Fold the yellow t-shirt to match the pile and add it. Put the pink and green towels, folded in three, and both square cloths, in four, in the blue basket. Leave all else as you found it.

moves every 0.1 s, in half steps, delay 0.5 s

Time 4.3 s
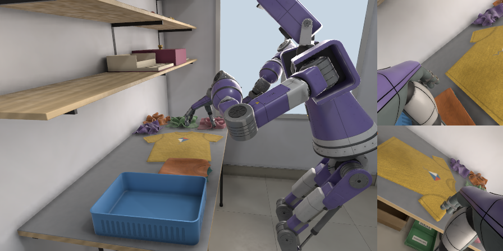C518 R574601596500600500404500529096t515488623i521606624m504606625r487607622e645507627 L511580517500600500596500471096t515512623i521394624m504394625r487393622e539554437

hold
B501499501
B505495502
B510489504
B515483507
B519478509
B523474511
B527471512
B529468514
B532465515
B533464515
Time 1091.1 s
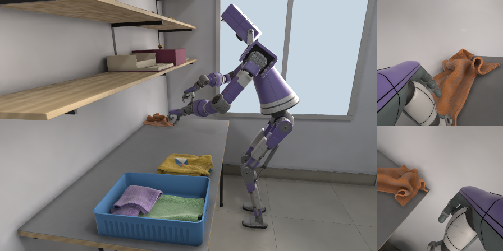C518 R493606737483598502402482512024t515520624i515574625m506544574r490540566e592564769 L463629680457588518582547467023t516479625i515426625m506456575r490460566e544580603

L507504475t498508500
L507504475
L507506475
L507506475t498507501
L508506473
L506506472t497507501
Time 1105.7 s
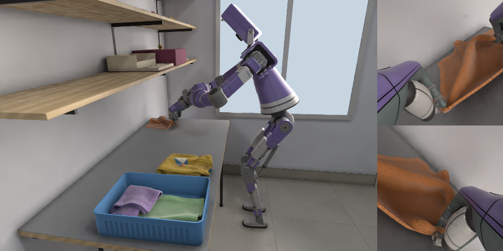C518 R464633712493600499401493491000t516537622i516556622m507544567r490541559e561569737 L472622659486599503597514480000t505452620i518452622m507455563r490457556e537566586

R496502499t501512496i502490496
R496502499
hold
hold
Rt500510497
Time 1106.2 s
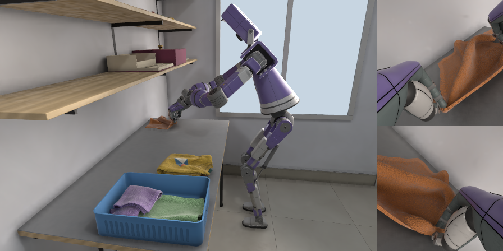C518 R463633713493600499401493491000t516536623i517556623m507544563r490542556e560568736 L472622659486599503597514480000t505452620i518452622m507455563r490457556e537566586

Rt500509497i500492497
Rt500508498i500492498
Ri500493498
Ri501493498
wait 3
L502510501501496498500
L506522500499494496500
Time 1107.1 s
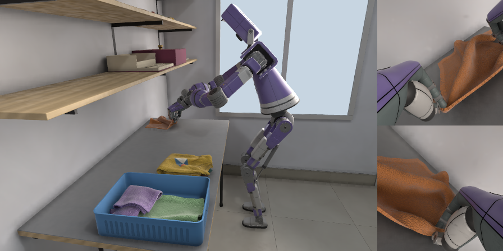C518 R463633712492600499401492491000t516537623i516555624m507545563r490543555e560568736 L472622659486599503597514480000t506452620i518452622m507455563r490457556e537566586

L508528501499492496500
L510528501499492496500
Rt500508498 L510526501499492496500
L508526501499492496500
L508526501499492496500
L508526501499494496500
L503514499499496497500t511493498i502508497m500500502r500501502
Lt510504502i500497501m500501504r500502506
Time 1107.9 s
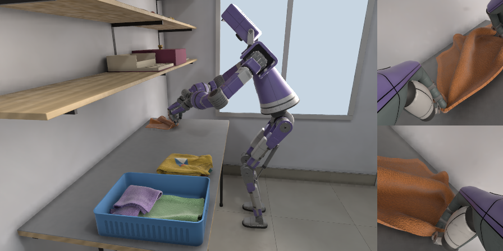C518 R463633712492600499401492491000t516537623i516555624m507545563r490543555e560568736 L474627659490599502598510486000t506452620i518453622m507455563r490457556e539569588

L497500501t509513504i498489503m500503509r500503507
L497498503t509513504i497487503m500502508r500502507
Lt511519505i495482504m499500506r500500505
L496498501t513519505i495480505m499499503
L494500500t515525505i494474504m500499502
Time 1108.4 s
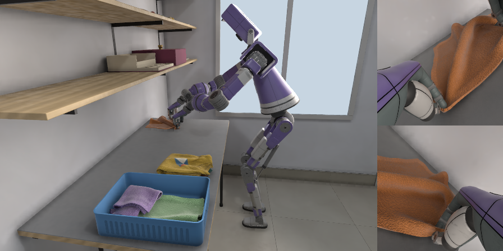C518 R463633712492600499401492491000t516537623i516556624m507545563r490543555e560568736 L476633659493600501599507492000t507452620i519453622m507455564r490458557e540571591

L493500502t508511502i496484502
L493500502t499504500i497484500
L491500501t495498499i497490499
L492500499t495501499i498490498
L492500499t497501499i499496498
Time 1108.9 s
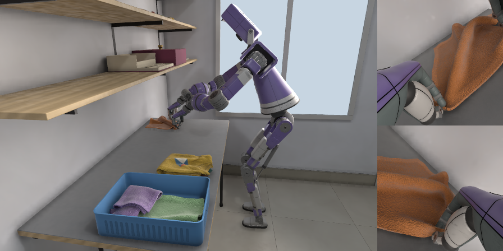C518 R463633712492600499401492491000t516537623i516556624m507545563r490543555e560568736 L475632659493600501599507491006t516469625i515439625m506456574r490460566e539571591

L492500499t499505500i501501500
L491500501t500507500
L491500501t500506500i502504501
L493500502
L496500501
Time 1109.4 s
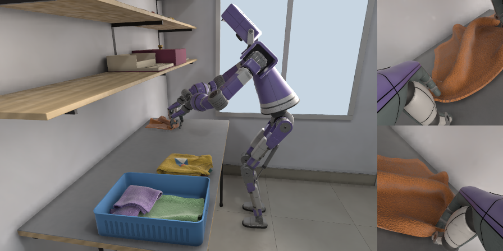C518 R463633712492600499401492491000t516537623i516556624m507545563r490543555e560568736 L473632659493600501599507491023t515476624i513420625m507456574r490460566e539571592

hold
hold
L498490499
L498482499
L499480497e492486493
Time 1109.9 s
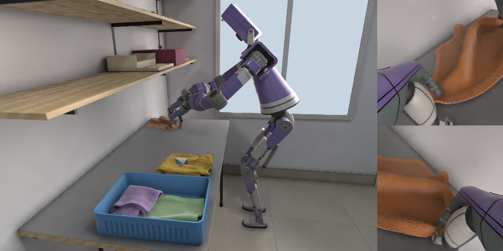C518 R463633712492600499401492491000t516537623i516556624m507545563r490543555e560568736 L472632659493600501599507491028t515483624i515423626m506456574r490460566e538570593

L499482497
L491488495500504500500
L485496495500508500500
L476500491501508498500
L469500491501508498500
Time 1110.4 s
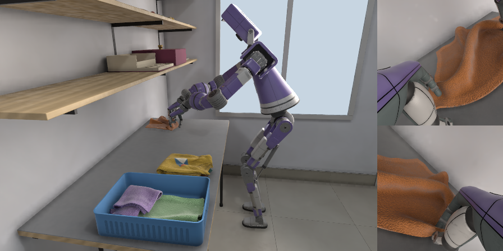C518 R463633712492600499401492491000t516537623i516556624m507545563r490543555e560568736 L471629659493600501599507491028t515483624i515423626m506456574r490460566e537569592

L471500492500510500500
L477502494500510500500
L485508495
L496516499
L502520501
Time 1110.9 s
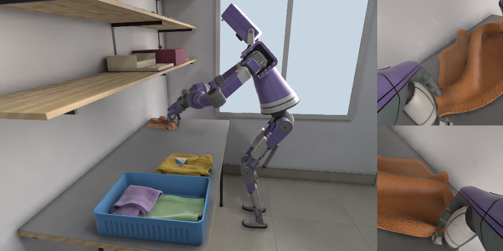C518 R463633712492600499401492491000t516537623i516556624m507545563r490543555e560568736 L467627657494600501599506486028t515483624i515423626m506456574r490460566e536566591

L500520500
L500518500
L500518500i500501500
L500512500
Lt500497500i500502500
